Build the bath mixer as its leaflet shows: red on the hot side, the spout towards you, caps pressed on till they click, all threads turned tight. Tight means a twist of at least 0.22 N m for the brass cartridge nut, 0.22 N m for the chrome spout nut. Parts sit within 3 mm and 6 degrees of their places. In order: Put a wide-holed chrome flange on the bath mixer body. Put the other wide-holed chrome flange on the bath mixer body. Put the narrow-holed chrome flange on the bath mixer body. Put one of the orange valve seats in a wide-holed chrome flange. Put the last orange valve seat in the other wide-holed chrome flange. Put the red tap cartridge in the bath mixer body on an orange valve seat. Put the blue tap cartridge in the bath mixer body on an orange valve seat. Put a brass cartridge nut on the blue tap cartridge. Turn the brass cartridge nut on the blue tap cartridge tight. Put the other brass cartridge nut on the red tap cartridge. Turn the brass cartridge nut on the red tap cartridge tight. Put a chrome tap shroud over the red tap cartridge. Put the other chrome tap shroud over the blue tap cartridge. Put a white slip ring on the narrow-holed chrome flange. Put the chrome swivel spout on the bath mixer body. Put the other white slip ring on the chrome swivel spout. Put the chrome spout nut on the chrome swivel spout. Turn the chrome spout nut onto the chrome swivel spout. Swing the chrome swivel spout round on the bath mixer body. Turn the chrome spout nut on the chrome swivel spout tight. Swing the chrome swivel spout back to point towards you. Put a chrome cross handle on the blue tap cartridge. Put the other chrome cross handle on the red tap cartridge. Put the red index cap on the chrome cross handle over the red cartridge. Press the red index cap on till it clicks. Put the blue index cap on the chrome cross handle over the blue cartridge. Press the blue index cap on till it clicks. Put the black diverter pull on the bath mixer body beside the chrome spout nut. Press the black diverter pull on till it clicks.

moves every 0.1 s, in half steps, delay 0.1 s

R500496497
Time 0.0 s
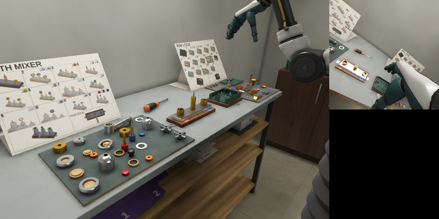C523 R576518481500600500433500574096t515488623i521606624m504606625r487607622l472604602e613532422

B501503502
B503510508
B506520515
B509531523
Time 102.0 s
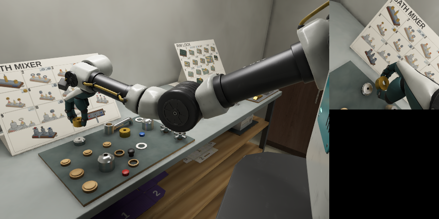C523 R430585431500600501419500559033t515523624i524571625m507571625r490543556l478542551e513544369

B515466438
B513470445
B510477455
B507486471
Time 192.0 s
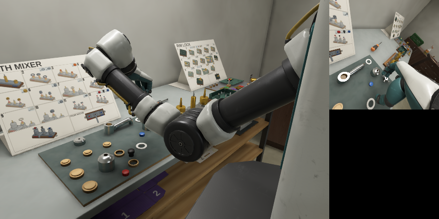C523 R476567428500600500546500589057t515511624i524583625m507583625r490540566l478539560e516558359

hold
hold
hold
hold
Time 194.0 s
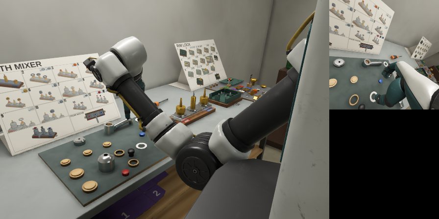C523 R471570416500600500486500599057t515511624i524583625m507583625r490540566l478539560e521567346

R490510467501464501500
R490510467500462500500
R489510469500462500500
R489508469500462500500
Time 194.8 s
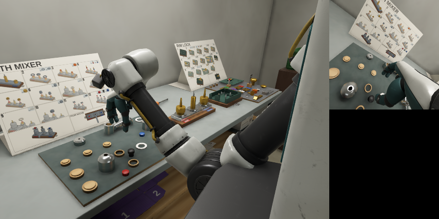C523 R466576403501600500436500577057t515511624i524583625m507583625r490540566l478539560e527572338

R489508469500464500500
R489510469500464500500
R489510469500462500500
R491510472500462500500
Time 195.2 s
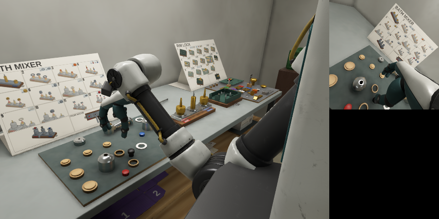C523 R463579397500600500418500557057t515511624i524583625m507583625r490540566l478539560e529574337

R490508473500464500500
R491508475499464501500
R493508476499464501500
R494506480500466500500
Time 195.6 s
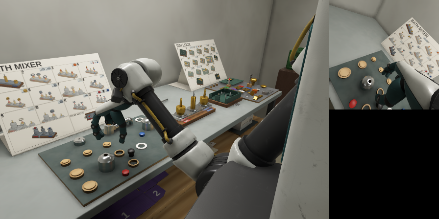C523 R461581392500600500405500532057t515511624i524583625m507583625r490540566l478539560e531574338

R494506483500470500500
R493508479500478500500
R491512475500488500500
R494516480500494500500
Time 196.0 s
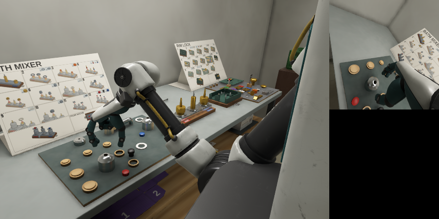C523 R460583388500600500401500511057t515511624i524583625m507583625r490540566l478539560e532574340

R499516490
R500510497
hold
hold
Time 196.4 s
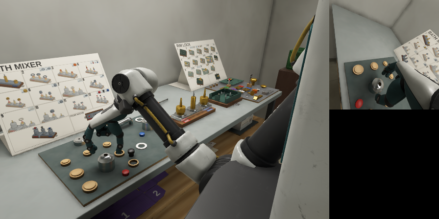C523 R459587386500600500400500508057t515511624i524583625m507583625r490540566l478539560e532575338

hold
hold
R499510496
R500524494
R501530496
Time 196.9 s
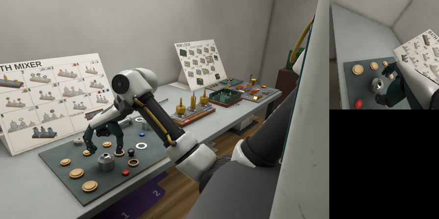C523 R459588386500600500400500508057t515511624i524583625m507583625r490540566l478539560e532575337

R500528497
R500524497
R500516497
R500506497
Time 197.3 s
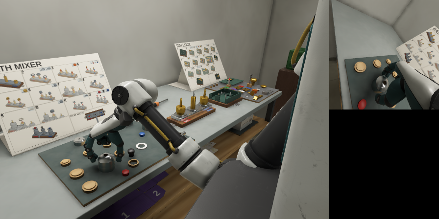C523 R459595386500600500400500508057t515511624i524583625m507583625r490540566l478539560e535576336

hold
hold
Rt500506500i500495500m500495500
hold
Rt500506500i500495500m500495500
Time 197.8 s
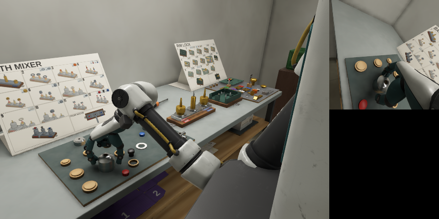C523 R459596386500600500400500508055t515512624i524582625m507582625r490540566l478539560e535577336

Rt500504500i500495500m500495500
Rt500504500i500495500m500495500
Ri500495500m500495500
Rt500502500i500499500m500499500
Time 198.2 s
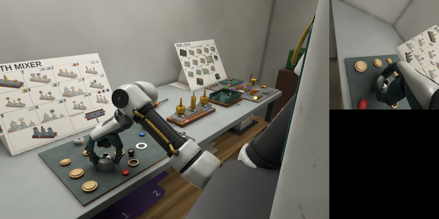C523 R459596386500600500400500508043t515517624i524575626m506576625r490540566l478539560e535577336

Rt500507499i500498499m500499499r500500498l501500498
Rt501511498i499496499m500497499r500500497l501500497
Rt501512498m500496499
R501494499i499494499m500494498r500500497l501500497
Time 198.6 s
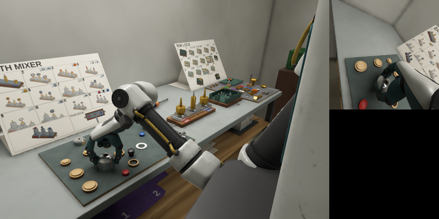C523 R459596386500600500400500508041t515519624i524575625m507575625r490540564l479539558e535577336

R501474499i500493499r500500497
R504450501l501501497
R520438525m499494499r500500497
R540436551
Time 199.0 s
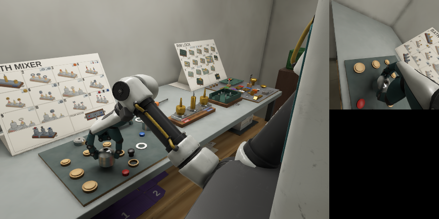C523 R459590386500600500400500508041t515519624i524574625m507575625r490540561l479539555e534576337

R554448571t501511498r500501497l500500498
R560458579
R562464585
R562464582r500501498l500501499
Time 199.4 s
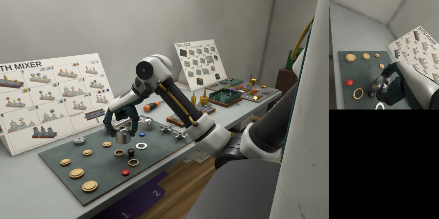C523 R471580402500600500400500508041t515519624i524574625m506575625r490541558l479540552e544574357

R561466580
R562466582
R564466583m500495499r499501499l500501499
R562464582
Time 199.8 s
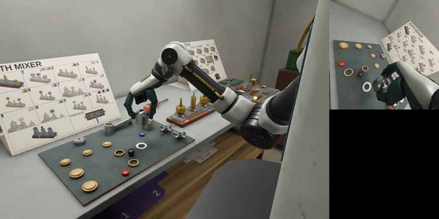C523 R484573420500600500400500508041t515519624i524574625m506575625r490541556l479541552e564563379

R562464582
R561464583
R561466583
R560466582
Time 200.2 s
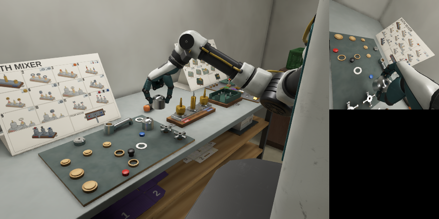C523 R497567438500600500400500508041t515519624i524574625m506575625r490542556l478542551e580546392

R561466580
R561466580
R558468575
R551472568
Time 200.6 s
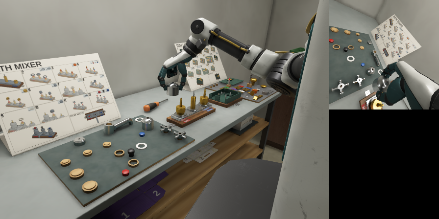C523 R510560456500600500400500508041t515519624i524574625m506575625r490542556l478542551e585533398

R543484556
R531496540
R517508520
R507512504
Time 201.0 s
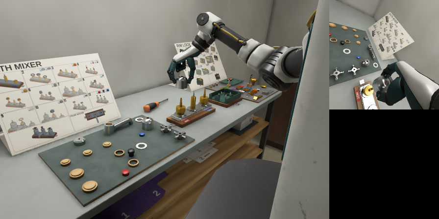C523 R518559468500600500400500508041t515519624i524574625m506575625r490542556l478542551e580530401

R501508496
R501500496
hold
hold
hold
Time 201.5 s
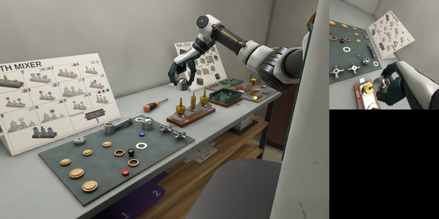C523 R519561468500600500400500508041t515519624i524574625m506575625r490542556l478542551e580530401

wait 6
R499496496
hold
hold
R501494496
hold
R501498496
R501516496
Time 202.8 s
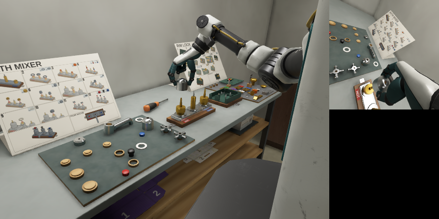C523 R518561468500600500400500508041t515519624i524574625m506575625r490542556l478542551e580531401

R500534497
R501538499
R500530497
R501522496
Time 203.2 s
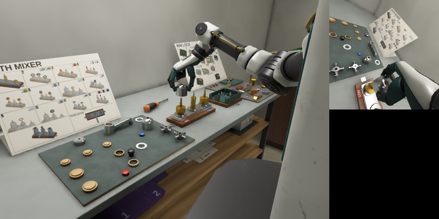C523 R519568468500600500400500508041t515519624i524574625m506575625r490542556l478542551e580533400

R501518496
R500518497
R500524497
R501528496
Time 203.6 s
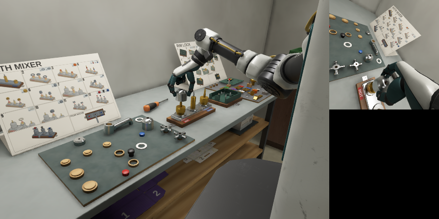C523 R518572468500600500400500508041t515519624i524574625m506575625r490542556l478542551e580535399

R501532496
R501528496
R500522497
R500522497
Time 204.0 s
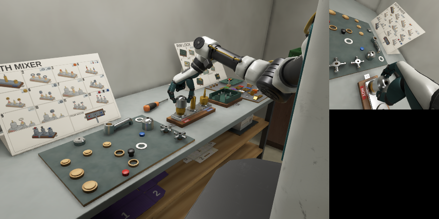C523 R519580468500600500400500508041t515519624i524574625m506575625r490542556l478542551e579537398

R499526496
R501526496
R501522496
R501512496
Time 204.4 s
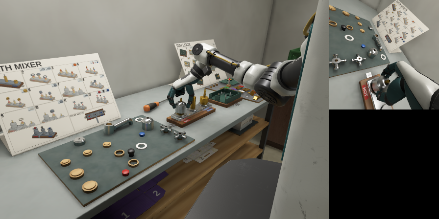C523 R519586468500600500400500508041t515519624i524574625m506575625r490542556l478542551e577540397

Rt500508499i499495499m501496499r500501500
Rt500503500i500498500m500499500
Rt500499500i500501500m500501500r500499500
Rt500497500i500504500m499503500r500499500
Rt500497500i500504500m500504500
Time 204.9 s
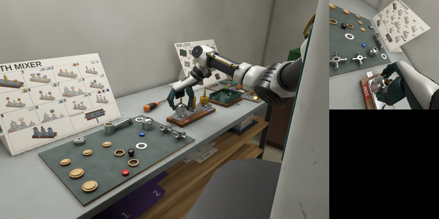C523 R519587468500600500400500508043t515517624i524575625m506575625r490542556l478542551e577540396

Rm500503500
Ri500502500r500499502l500499501
Rr500499506l500498505
Rr500499505l500499504
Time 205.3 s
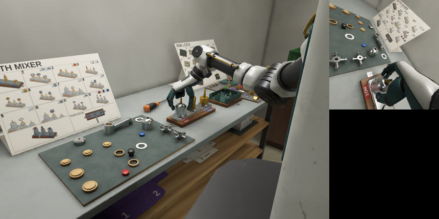C523 R519587468500600500400500508049t515515624i524579625m506579625r490541557l478541551e577540396

R500496497l501498504
Rr500500502l501499504
Rr500500502l501499504
Rr500500502l500501503
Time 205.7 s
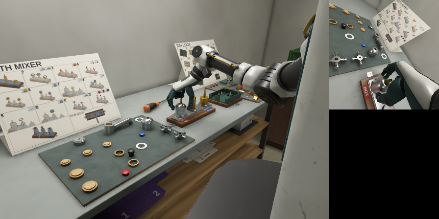C523 R519587468500600500400500508050t515514624i524579625m506579625r490540562l479539557e577540397

R500492497r500500502l500500501
R500472497r500500502l500500501
R500446497t500496500i500503500m500504500r500500502
R496418493
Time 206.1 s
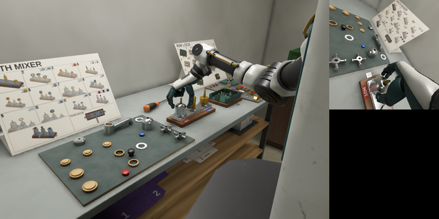C523 R518584468500600500400500508050t515514624i524579625m506579625r490540565l478539559e577540397

R483408486t500497500
R452440466
R422484451499500501500
R407518444
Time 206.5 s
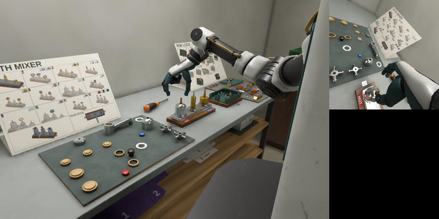C523 R512571464500600500400500508056t515511624i524582625m506583625r490540566l478539560e578536398

R408532445
R418540449
R429542455
R445538465
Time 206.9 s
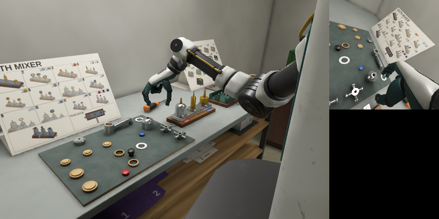C523 R493578453500600500400500508056t515511624i524582625m506583625r490540566l478539560e566547393

R458534472
R477526483
R491520492
R500510497
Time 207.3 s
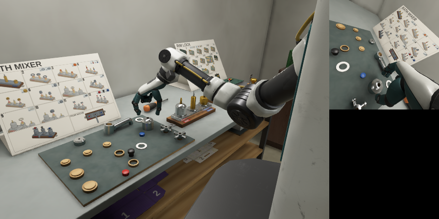C523 R485586449500600500400500508056t515511624i524582625m506583625r490540566l478539560e558553388

hold
hold
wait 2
R500510497
R500524497
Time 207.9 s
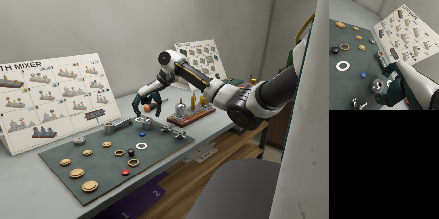C523 R485587449500600500400500508056t515511624i524582625m506583625r490540566l478539560e558554388

R500532497
R501530499
R503524497
R503516497
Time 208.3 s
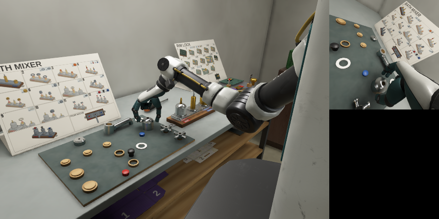C523 R485593449500600500400500508056t515511624i524582625m506583625r490540566l478539560e557555386

R501506496
hold
R500496497
Rt500506500i500495500m500495500
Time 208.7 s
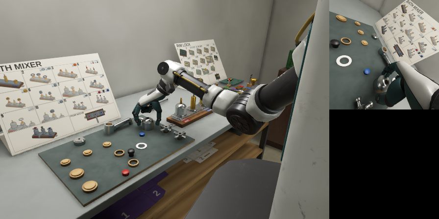C523 R485596449500600500400500508056t515511624i524582625m506583625r490540566l478539560e557556386

hold
Ri500495500m500495500
Rt500504500i500495500m500495500
Rt500504500i500495500m500495500
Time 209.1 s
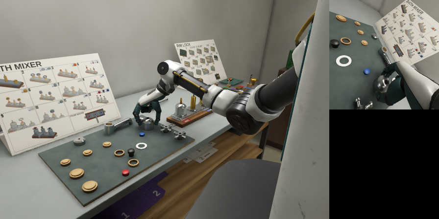C523 R485596449500600500400500508046t515517624i524577625m506578625r490540566l478539560e557556386

Ri500495500m500495500
Rt500501500i499499500m500499500
Rt500506499i499498499m500498499r500500499l501500499
Rt501511498i499496499m500497498r500500497l501500497
Rt501512498m500496498
R500492497t501512498i500494499m500494499r500500497
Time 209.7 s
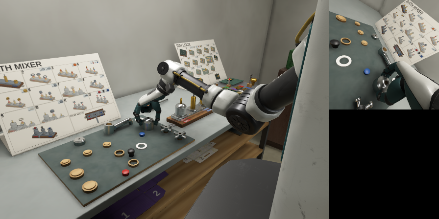C523 R485596449500600500400500508042t515518624i524574625m506575625r490540565l479539559e557556386

R500474497r500500497l501501497
R503450500500502500500
R520428511500508500500r500500497
R540420525500516500500r500501497l500500498
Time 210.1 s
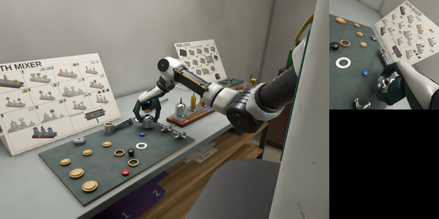C523 R485591449500600500400500508041t515519624i524574625m506575625r490540561l479540555e557555387

R557424539500524500500
R565430548500528500500r500501498l500500498
R569436552500530500500
R572442552500532500500
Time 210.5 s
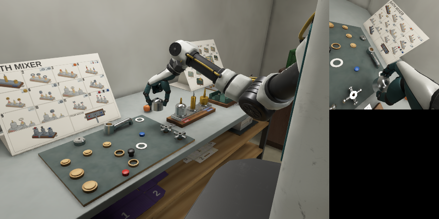C523 R496576457500600500403500524041t515519624i524574625m506575625r490541558l479540553e568548393

R575450555500532500500r500501499l500501499
R576454556500534500500
R579460559501534499500
R581466558501534499500r499501499l500501499
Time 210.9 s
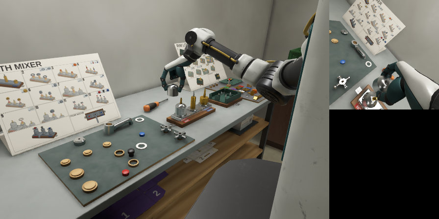C523 R512566469500600500411500547041t515519624i524574625m506575625r490542557l478541552e580538397

R584472561500536500500
R584476561500536500500
R582478562501536499500
R581478561503536500500
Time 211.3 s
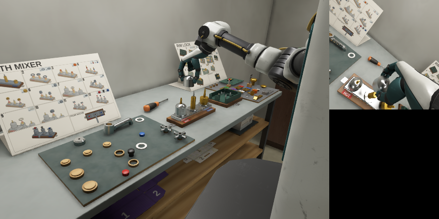C523 R529560483500600499426500568041t515519624i524574625m506575625r490543556l478541551e587529399

R572482552501534499500
R562486542501530499500
R544496530500520500500
R531504520500512500500
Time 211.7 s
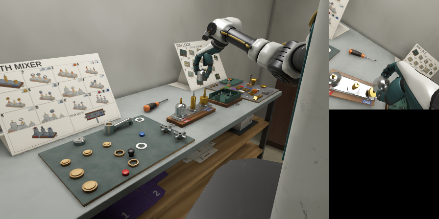C523 R543558494500600500443500582041t515519624i524574625m506575625r490543556l478542551e585526401

R516512510
R506514500
R500508494
hold
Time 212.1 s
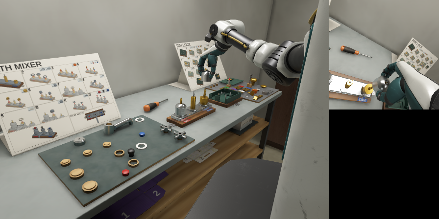C523 R549560498500600499450500586041t515519624i524574625m506575625r490543556l478542551e583526402

hold
hold
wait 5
R501516496
R500534494
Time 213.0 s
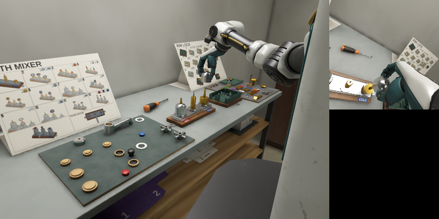C523 R549561498500600500449500586041t515519624i524574625m506575625r490543556l478542551e583527402

R500538494
R499530496
R500522494
R500516494
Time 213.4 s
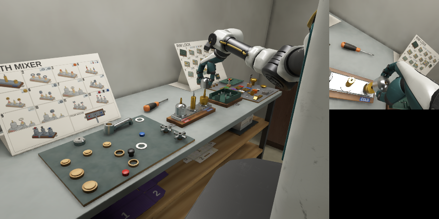C523 R548568498500600500449500586041t515519624i524574625m506575625r490543556l478542551e582529401

R501518496
R501524496
R500530494
R500532494
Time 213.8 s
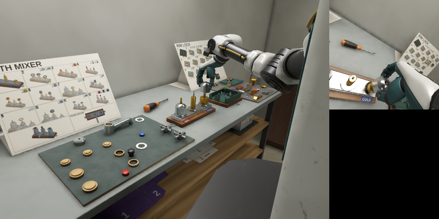C523 R548574498500600500449500586041t515519624i524574625m506575625r490543556l478542551e581531400

R501528496
R501522496
R500522494
R500526494
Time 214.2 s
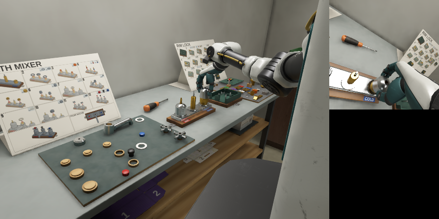C523 R549581498500600500449500586041t515519624i524574625m506575625r490543556l478542551e580534399

R500526494501500499500
R500522494
R501510496
Rt500508499i499496500m500495499
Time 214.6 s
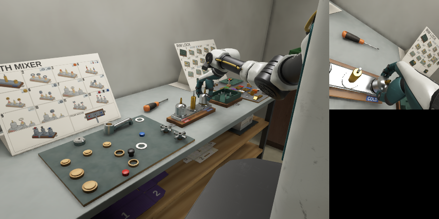C523 R548587498500600500449500586041t515519624i524574625m506575625r490543556l478542551e577536399

Rt500503500i500499500m500498500
Rt500499500i500501500m500501500
Rt500497500i500503500m500503500
Rt500497500i500504500m500504500
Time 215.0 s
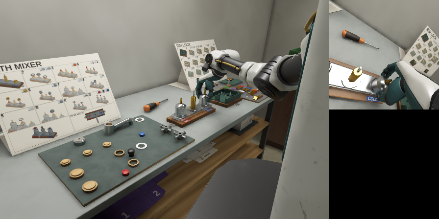C523 R549587498500600500449500586043t515518624i524575625m506575626r490543556l478542551e577536399

hold
R500496494r500499502l500499501
Rr501497503l501497503
Rr500498506l501498505
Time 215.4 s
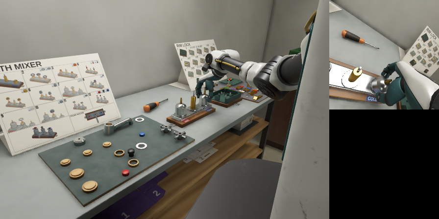C523 R549587498500600500449500586049t515515624i524579625m506579626r490542557l478541551e577536399

Rr500499504
hold
Rr500500502l500501503
Rr500500502
R500490494r500500502l500500502
